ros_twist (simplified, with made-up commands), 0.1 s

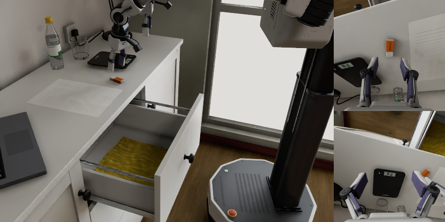R 619 -118 1082, 0 0 -100, 0 100 0, 96. L 727 54 999, 18 -10 -98, 52 86 0, 51. Camera 458 1211 1532, 4 -84 -54, -100 -6 2

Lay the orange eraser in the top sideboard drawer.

right_twist: {linear: {x: 0.000, y: 0.000, z: 0.000}, angular: {x: 0.00, y: 0.00, z: 0.00}}
right_gripper: {position: 0.096}
left_twist: {linear: {x: 0.014, y: -0.005, z: -0.108}, angular: {x: 0.00, y: 0.00, z: 0.00}}
left_gripper: {position: 0.051}
